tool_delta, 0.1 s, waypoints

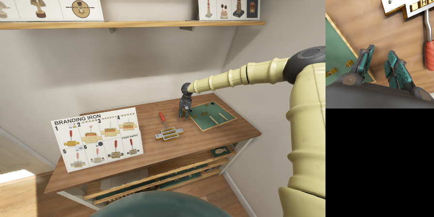R 166 593 635, 0 100 -1, -93 0 37, 38. Base. Camera 664, 0 64 77, 100 0 0

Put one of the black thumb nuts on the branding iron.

R419475501501499453499 B500500500
